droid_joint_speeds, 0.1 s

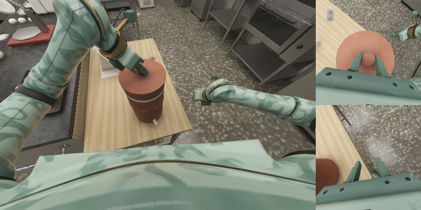R joints 42 59 -69 125 59 -89 101, 406 -256 143, 42 -2 -91, -12 -99 -4, 44. L joints 63 24 -48 123 107 -124 69, 418 34 368, 30 -41 -86, -80 -60 1, 37. Torso joints 430. Base. Camera 104 -5 649, 48 -3 -88, -7 -100 0

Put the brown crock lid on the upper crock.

[0.00, -0.01, 0.00, 0.00, 0.00, -0.01, 0.00, 0.60, -0.02, 0.00, 0.02, -0.02, -0.01, 0.02, -0.04, 0.75, 0.000, 0.000, 0.000, 0.00]
